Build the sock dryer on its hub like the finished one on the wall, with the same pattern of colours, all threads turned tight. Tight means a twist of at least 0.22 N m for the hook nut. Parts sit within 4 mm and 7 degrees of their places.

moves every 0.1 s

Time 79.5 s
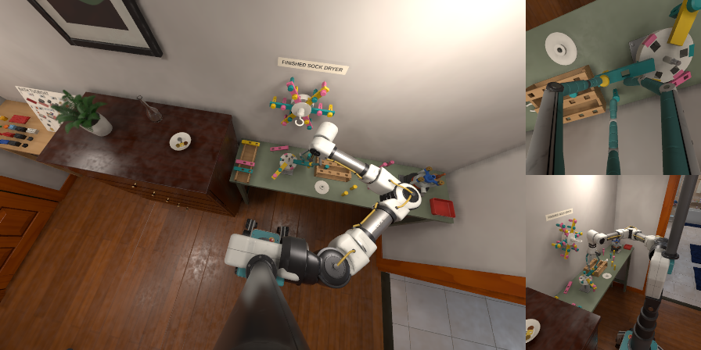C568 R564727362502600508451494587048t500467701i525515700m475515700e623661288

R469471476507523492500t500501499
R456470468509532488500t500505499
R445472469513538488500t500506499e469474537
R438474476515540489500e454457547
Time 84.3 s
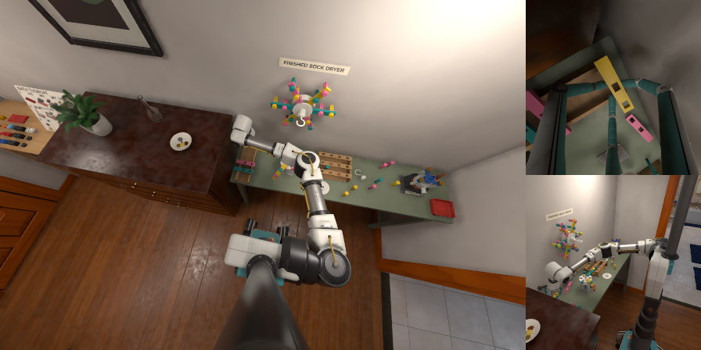C568 R482746404510596527592481535026t500481698i519512699m484506698e547670327

R532456473523481499500t500506498i486491495m509499497e587483493
R538452466524479499500t500508497i484489494m511498496
R547456458521479501500i483488493m512497496
R553463452516480504500m512498497e601492462
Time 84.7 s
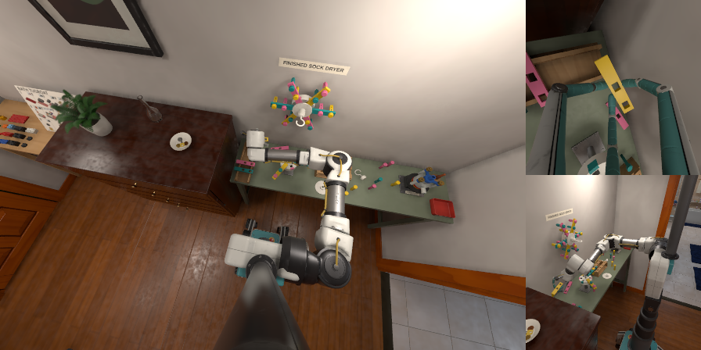C568 R493730396502585553582468548024t500483697i519512699m485505697e577665323

R558476450508481507500e600494451
R562485450500482509500m511500497e596495440
R566492459493481504500i483489494e586487437
R570495470489478497500m511500497e568475442
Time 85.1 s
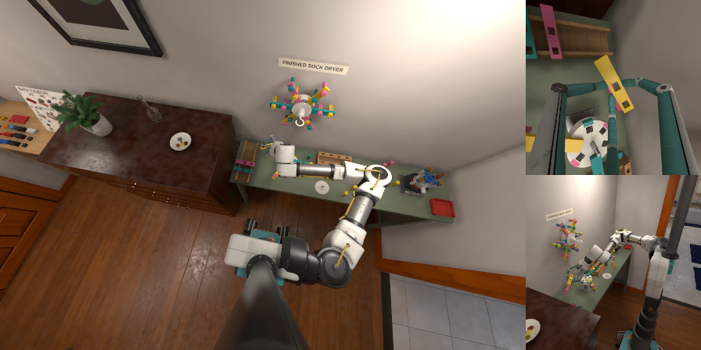C568 R512723380483581556572472563024t500483697i520511699m486505697e609663305

R571496487486474488500e546463457
R570498501484470482500e523459476
R566498511483469479500e507462492
R561498515483469479500e496467503
